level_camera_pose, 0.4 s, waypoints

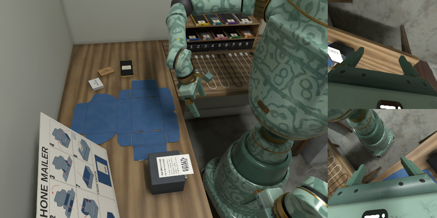R 153 616 635, 44 90 -8, -31 7 -95, 99. L 252 640 210, -28 95 10, 19 16 -97, 100. Base. Camera 766, 2 71 70, 100 -3 0
R538654409544590492469507405099 L563660303472595510519516403100 B500500500

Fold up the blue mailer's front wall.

R533654410565567464429536440092 L569655310449582525496526404095
